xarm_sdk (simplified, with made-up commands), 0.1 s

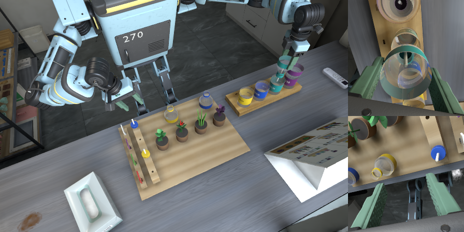R 409 -166 217, 0 33 -94, -19 -93 -33, 56. L 486 514 212, 0 0 -100, 94 -35 0, 61. Base. Camera 960 -186 841, -56 18 -81, 40 91 -7
right.set_servo_cartesian([408.6, -166.0, 216.6, -160.9, 3.4, -10.2])
right.set_gripper_position(432)
left.set_servo_cartesian([486.0, 513.6, 212.2, 179.7, 0.2, 69.5])
left.set_gripper_position(469)
base.move(0.0, 0.0, 0.0)

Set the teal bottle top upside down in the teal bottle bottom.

right.set_servo_cartesian([401.3, -178.1, 208.0, -169.0, -2.4, 11.3])
left.set_servo_cartesian([486.2, 512.3, 183.7, 179.5, 0.1, 69.5])
left.set_gripper_position(450)
base.move(0.1, 0.0, 0.0)
